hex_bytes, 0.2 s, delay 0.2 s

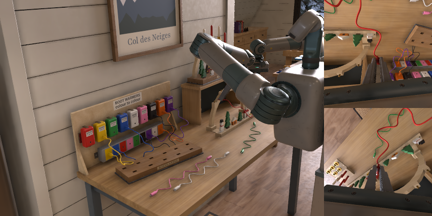R 506 544 1845, 0 98 22, -100 0 2, 11. L 301 548 1727, -43 87 26, -54 -1 -84, 11. Base. Camera 784, -2 32 95, 100 5 0

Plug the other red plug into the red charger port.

8008007F7800800800FF57F07F57F580181C804FF8800800800
